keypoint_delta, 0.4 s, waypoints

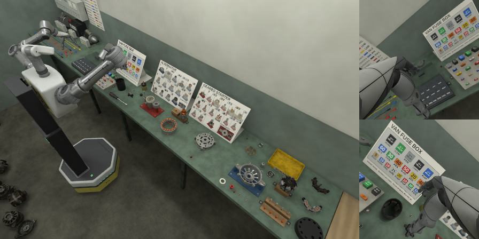R -492 1039 1440, 1 100 -1, 59 0 81, 92, tips 10 -3 134, 26 105 136, 7 105 135, -11 43 71. L -973 949 1684, 0 100 0, -66 0 -75, 104, tips 9 10 133, 25 -112 135, 6 -113 135, -11 -113 131. Base. Camera 1254, 1 76 66, 100 -2 0

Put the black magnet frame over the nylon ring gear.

R466564530517500485476501518t500500500i500500500m500501500r500500501 L500500500500499499500500499 B500501500
